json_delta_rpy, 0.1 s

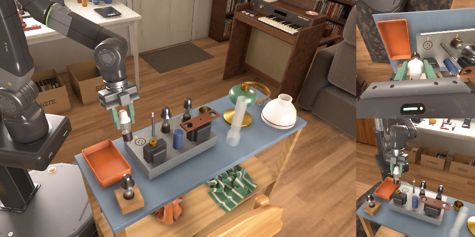R 503 -100 174, 15 -15 -98, 71 70 0, 41. Camera 738 -740 747, -8 77 -64, 99 14 5

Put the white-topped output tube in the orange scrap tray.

{"arm": {"position": {"x": -12.4, "y": -14.1, "z": -1.4}, "rotation": {"roll": -3.1, "pitch": -3.2, "yaw": 0.1}, "grip": 0.29}}
